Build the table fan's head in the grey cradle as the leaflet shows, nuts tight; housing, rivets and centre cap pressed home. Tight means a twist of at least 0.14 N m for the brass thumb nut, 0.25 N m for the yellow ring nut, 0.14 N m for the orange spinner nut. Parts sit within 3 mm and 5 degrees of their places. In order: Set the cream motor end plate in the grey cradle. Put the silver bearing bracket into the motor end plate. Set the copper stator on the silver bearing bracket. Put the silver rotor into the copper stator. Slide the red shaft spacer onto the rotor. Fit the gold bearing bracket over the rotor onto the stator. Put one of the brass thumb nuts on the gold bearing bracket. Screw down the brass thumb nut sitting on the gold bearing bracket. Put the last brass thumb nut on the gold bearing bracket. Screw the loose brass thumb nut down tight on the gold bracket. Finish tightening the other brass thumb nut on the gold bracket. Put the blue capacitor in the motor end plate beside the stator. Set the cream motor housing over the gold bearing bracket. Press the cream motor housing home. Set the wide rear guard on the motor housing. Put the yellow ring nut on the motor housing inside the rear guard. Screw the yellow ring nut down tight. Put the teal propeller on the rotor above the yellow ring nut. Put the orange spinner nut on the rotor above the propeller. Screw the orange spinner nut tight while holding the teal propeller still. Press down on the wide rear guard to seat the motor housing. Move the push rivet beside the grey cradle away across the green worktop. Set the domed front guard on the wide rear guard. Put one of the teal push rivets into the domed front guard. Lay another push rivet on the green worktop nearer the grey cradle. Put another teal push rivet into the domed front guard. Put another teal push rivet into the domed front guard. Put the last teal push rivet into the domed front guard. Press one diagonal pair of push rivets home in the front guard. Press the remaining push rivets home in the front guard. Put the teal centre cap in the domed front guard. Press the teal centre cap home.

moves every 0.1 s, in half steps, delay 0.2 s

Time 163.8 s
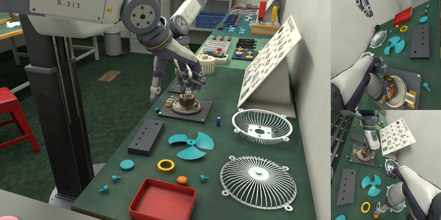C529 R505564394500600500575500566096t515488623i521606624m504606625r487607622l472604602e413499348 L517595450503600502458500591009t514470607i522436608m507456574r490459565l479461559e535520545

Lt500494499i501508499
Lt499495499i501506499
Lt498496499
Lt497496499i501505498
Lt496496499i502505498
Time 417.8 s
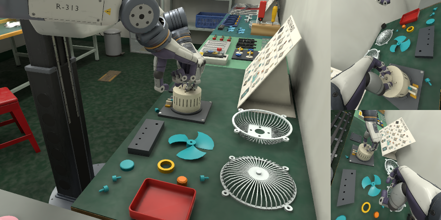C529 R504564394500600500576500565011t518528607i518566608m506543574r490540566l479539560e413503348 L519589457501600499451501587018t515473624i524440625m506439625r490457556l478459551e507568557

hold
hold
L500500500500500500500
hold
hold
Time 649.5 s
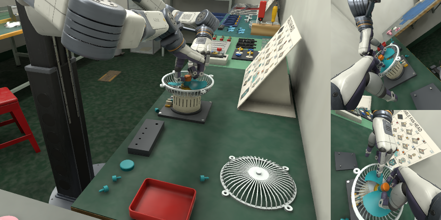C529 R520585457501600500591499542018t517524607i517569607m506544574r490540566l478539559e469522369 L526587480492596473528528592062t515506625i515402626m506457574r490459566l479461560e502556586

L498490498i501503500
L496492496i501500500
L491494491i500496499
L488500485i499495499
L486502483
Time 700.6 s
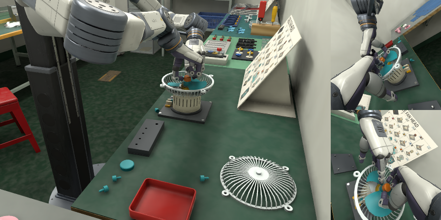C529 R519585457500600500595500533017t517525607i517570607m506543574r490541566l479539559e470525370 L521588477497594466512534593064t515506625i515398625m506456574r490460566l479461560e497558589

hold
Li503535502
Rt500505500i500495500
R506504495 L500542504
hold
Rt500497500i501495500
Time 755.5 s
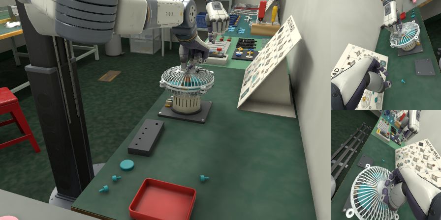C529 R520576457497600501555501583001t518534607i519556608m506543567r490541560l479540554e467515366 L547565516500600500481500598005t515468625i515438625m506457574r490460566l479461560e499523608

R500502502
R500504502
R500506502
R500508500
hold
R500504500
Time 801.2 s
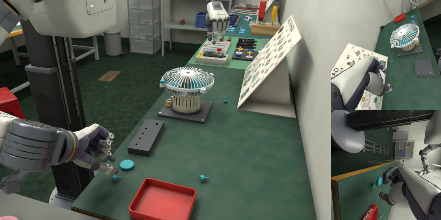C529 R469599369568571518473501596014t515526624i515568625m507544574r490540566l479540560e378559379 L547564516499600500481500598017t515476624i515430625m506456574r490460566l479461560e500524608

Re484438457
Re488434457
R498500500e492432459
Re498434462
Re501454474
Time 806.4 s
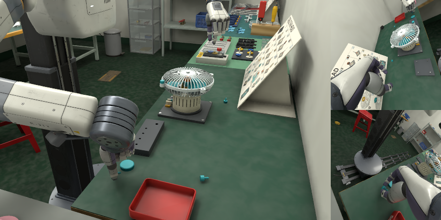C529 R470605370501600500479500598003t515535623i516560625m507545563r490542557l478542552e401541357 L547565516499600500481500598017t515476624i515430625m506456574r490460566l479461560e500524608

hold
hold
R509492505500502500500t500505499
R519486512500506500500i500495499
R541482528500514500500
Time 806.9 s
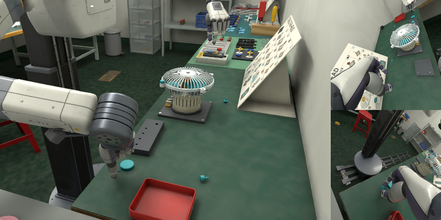C529 R470604370501600500479500598002t515535624i516560625m507545564r490542557l478542552e401540357 L547565516499600500481500598017t515476624i515430625m506456574r490460566l479461560e500524608

R560484542500520500500
R578488555500526500500t501506498i501494498
R584494560500528500500
R588498562500528500500
R589500564500530500500
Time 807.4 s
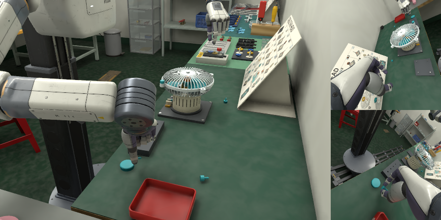C529 R484600380500600500495500600002t515535624i516560625m507545564r490542557l478542552e407546359 L547565516499600500481500598017t515476624i515430625m506456574r490460566l479461560e500524608

R589502564500530500500
R588504562500530498500
R588504562500530498500
R586504562500528498500
R586504562500528498500
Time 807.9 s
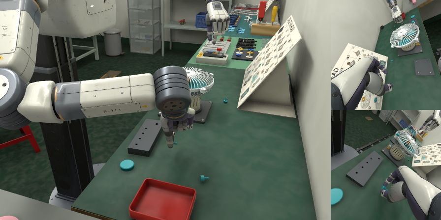C529 R506601396500600500521500598002t515535624i516559625m507545564r490542557l478542552e423556365 L547564516499600500481500598017t515476624i515430625m506456574r490460566l479461560e500524608

R589504564500530500500
R588506562500530500500
R588504562500530498500
R586504562500530498500
R589504564500530498500
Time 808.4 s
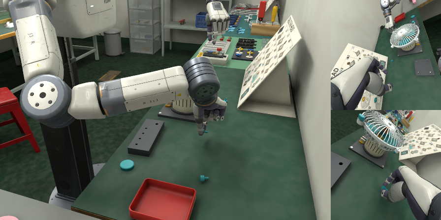C529 R529602412499600501545500589002t515535624i516559625m507545564r490542557l478542552e440563376 L547565516499600500481500598017t515476624i515430625m506456574r490460566l479461560e500524608

R589506564500528498500
R586506560500528498500
R582512556500528500500
R573516551500526500500
R550518537498518498500
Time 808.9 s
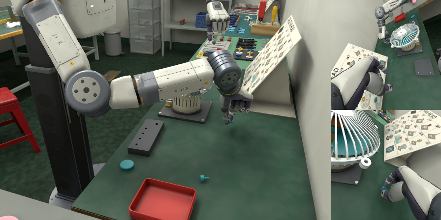C529 R551603428500600501566500575002t515535624i516559625m507545564r490542557l478542552e457565389 L547565516499600500481500598017t515476624i515430625m506456574r490460566l479461560e500524608

R530516521498510498500
R513510507
hold
hold
hold
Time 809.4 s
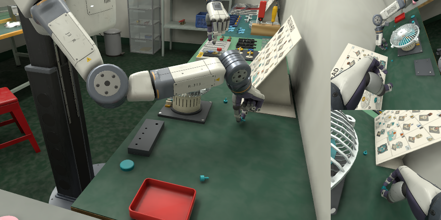C529 R561606435500600500574500567002t515535624i516559625m507545564r490542557l478542552e466564399 L547565516499600500481500598017t515476624i515430625m506456574r490460566l479461560e500524608

hold
R500502500
R500504500
R500506500
R500508500502502500500
R500510500
R500510500
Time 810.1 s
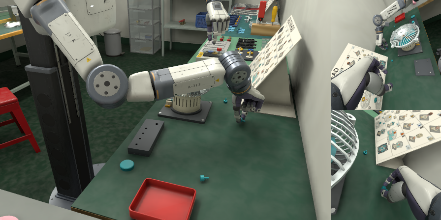C529 R561607435500600500574500567002t515535624i516559625m507545564r490542557l478542552e466565399 L547565516499600500481500598017t515476624i515430625m506456574r490460566l479461560e500524608

R500508500
hold
hold
Rt500503499i501497499
Rt501500500i500499500
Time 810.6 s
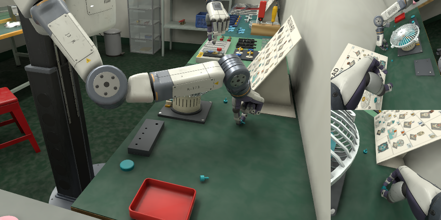C529 R561609435500600501575499566002t515535624i516559625m507545564r490542557l478542552e465565399 L547564516499600500481500598017t515476624i515430625m506456574r490460566l479461560e500524608

Rt500498500i500502500
Rt500496500i499504500
Rt500493500i500506500m500500502r500500502l500500502
Rt500492500i499508500m500499505l500498504
Rt500492501i499508501m499500504r500498506l500499503
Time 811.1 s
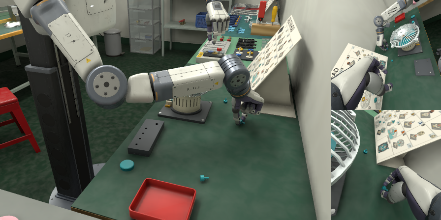C529 R561609435500600501575499566005t515533624i516562625m507545564r490542557l478542552e465565399 L547565516499600500481500598017t515476624i515430625m506456574r490460566l479461560e500524608

Rt500494501i499507501m499501504r500499504l501498504
R500500500t500495501m499501503r500500504l501499504
R500496500t500502500i500499500m500499505r500500504
R500482500t501509499i501492499m500499502r500500501l500500501
R500462500i501491498m500499498r500500497l500500497
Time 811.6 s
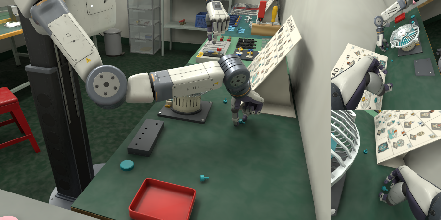C529 R561609435500600501575499566019t515524624i515571626m506545570r490541563l479539558e465565399 L547564516499600500481500598017t515476624i515430625m506456574r490460566l479461560e500524608

R500452500r500500497l501500497
R500458500t499495501i499503501m500500502r500500502l500500502
R502472500t499494501m500499503r500499503l500500502
Rm500499503r500499503
R500496500m500500502r500500502l500500501
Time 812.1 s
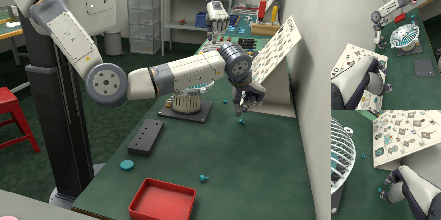C529 R561600435500600501575499566009t516530624i516565625m506543571r490541564l479539558e466564397 L547564516499600500481500598017t515476624i515430625m506456574r490460566l479461560e500524608

hold
Rm500501501
R498500498500498500500
R493502491498496498500
R486502479493490495500
R474502460489484489500
R462500441486476485500
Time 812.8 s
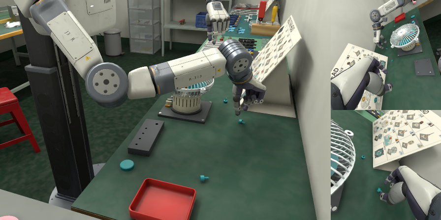C529 R560599434500600501574499567014t515527625i515567626m506543574r490541566l478539560e466563396 L547565516499600500481500598017t515476624i515430625m506456574r490460566l479461560e500524608

R455500430484472481500
R453500428484470479500
R451502428484470479500
R451504427486470479500
R450502425488470477500
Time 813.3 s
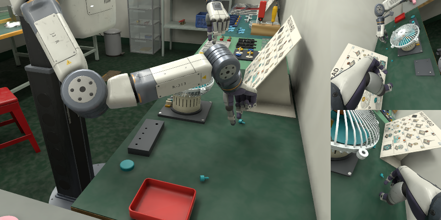C529 R552599419515598490559499581014t515527625i515567626m506543574r490541566l478539560e454564385 L547564516499600500481500598017t515476624i515430625m506456574r490460566l479461560e500524608

R450502425488470477500
R450504425490470477500
R453504426492470477500
R452504424492470477500
R450502425493470475500
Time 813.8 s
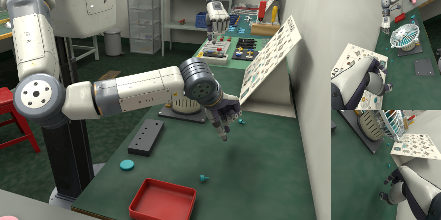C529 R540599400538591486535500594014t515527625i515567626m506543574r490541566l478539560e436561372 L547564516499600500481500598017t515476624i515430625m506456574r490460566l479461560e499524608

R450504423495470474500
R452504422495470474500
R455504426497472474500
R457504432498474476500
R467504447498480482500
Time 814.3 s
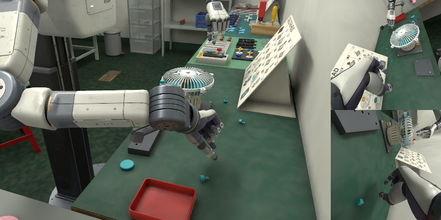C529 R528599381560580495509500600014t515526625i515567626m506543574r490541566l478539560e420557366 L547564516499600500481500598017t515476624i515430625m506456574r490460566l479461560e499524608

R480502464499486488500
R490502483
hold
hold
hold
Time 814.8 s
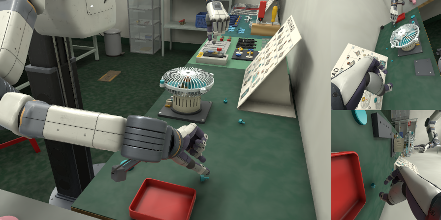C529 R521600369571570504494500600014t515526625i515567626m506543574r490541566l478539560e415557365 L547564516499600500481500598017t515476624i515430625m506456574r490460566l479461560e499524608

R500508502
R500520502
R500534502
R500540500
R500536500
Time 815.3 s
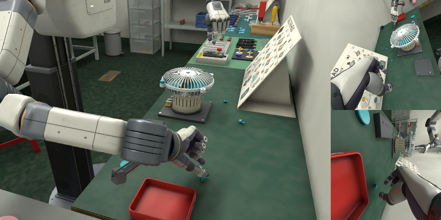C529 R521602370571570504494500600014t515526625i515567626m506543574r490541566l478539560e415557366 L547564516499600500481500598017t515476624i515430625m506456574r490460566l479461560e500524608

R500526502
R500514500
R498508500
hold
R500502500
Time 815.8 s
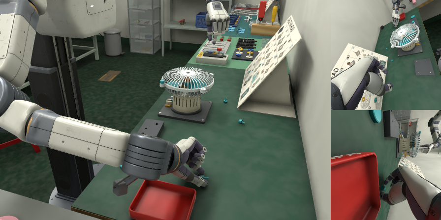C529 R521609370571570504494500600014t515527625i515567626m506543574r490541566l478539560e416560368 L547565516499600500481500598017t515476624i515430625m506456574r490460566l479461560e500524608

hold
Rt500506500i500494500
hold
Ri501493500
Rt500505500i501492499
Rt500505500i501492499
Ri501492499
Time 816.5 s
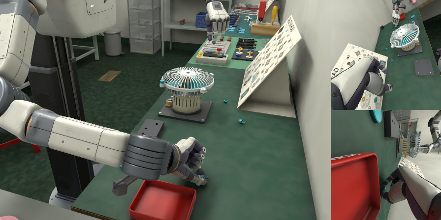C529 R521609370571570504494500600007t515532625i515564626m506543574r490541566l478539560e416560368 L547565516499600500481500598017t515476624i515430625m506456574r490460566l479461560e500524608

Rt500501499i500497499
Rt501505498i501493498m500500499r500500499l501500499
Rt501509497i502489496m500500497r500500497l501500497
hold
Rm500500497r500500497
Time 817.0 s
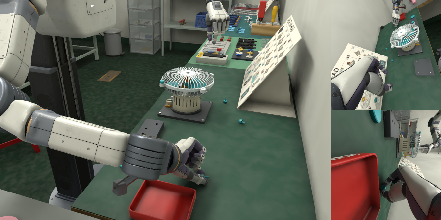C529 R521609370571570504494500600003t515534624i515560626m506544574r490541566l479539560e416560368 L547565516499600500481500598017t515476624i515430625m506456574r490460566l479461560e500524608

Rm500500497r500500497l501500497
Rm500500497
Rm500500497r500500497
Rm500500497r499500497l500500498
hold
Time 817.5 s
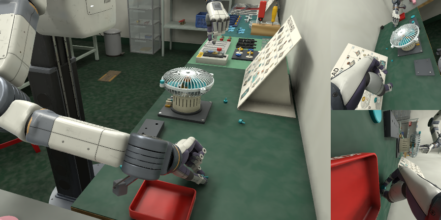C529 R521609370571570504494500600002t515535624i516559626m506544569r491540561l480539555e416560368 L547564516499600500481500598017t515476624i515430625m506456574r490460566l479461560e500524608

Rm500500497r500501497l500501498
hold
R500498498
R500494500m500501497r499501498l500501499
R500484502500502502500t501508498i501493498m500501498r499501499
R503474508501504506500t501505499i501495499m500501500l500501500
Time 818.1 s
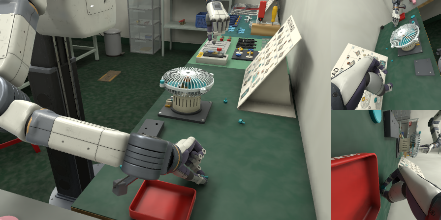C529 R521609370571570504494500600002t515535624i516559626m507544565r491541557l479540552e416560368 L547565516499600500481500598017t515476624i515430625m506456574r490460566l479461560e500524608

R504468520499510514500i501496499m500499502r500500502l500500502
R507468531500514520500t501504499m500499503
R508470541501520526500m500499503r500500503l500499502e504476481
R510472545501522530500
R511474547503522532500
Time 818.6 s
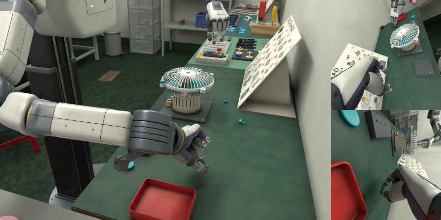C529 R522602374563578499502500600002t515535624i516559626m507544566r490542558l478541553e415557366 L547564516499600500481500598017t515476624i515430625m506456574r490460566l479461560e500524608

R511472547505524530500
R511474547507524529500
R511474547507524531500
R510474545509524531500
R510474545509524531500
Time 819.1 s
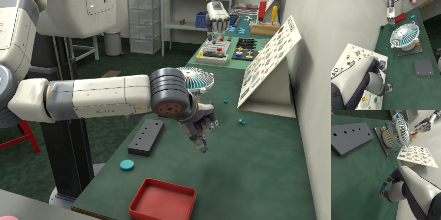C529 R523596386539592491522500597002t515534625i516559626m507544567r490542560l478540554e421554363 L547564516499600500481500598017t515476624i515430625m506456574r490460566l479461560e500524608

R510474545511524531500
R510474545513524529500
R510476545513524529500
R510478543515522529500
R510476543517522526500
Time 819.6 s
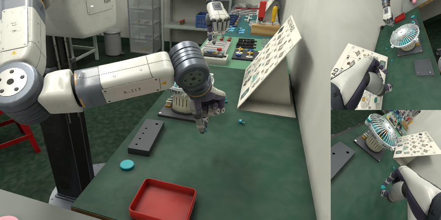C529 R525590398511599495542500591002t515534625i516559626m507544567r490542560l478540554e432553365 L547565516499600500481500598017t515476624i515430625m506456574r490460566l479461560e500524608

R510476543517524526500
R510476543517524526500
R508476543519524526500
R508478541520522524500
R510478541520524522500
